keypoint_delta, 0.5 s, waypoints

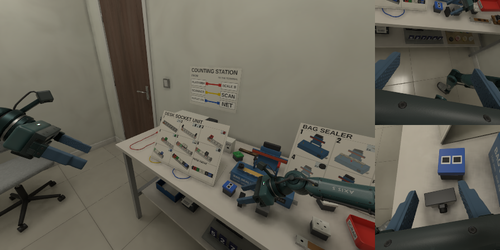R 225 508 439, -62 69 38, 52 0 85, 62. L -263 222 311, 72 66 22, 48 -24 -84, 110. Base. Camera 564, 0 41 91, 100 0 0

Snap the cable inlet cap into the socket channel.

R499509500503501506497501496 L500500500
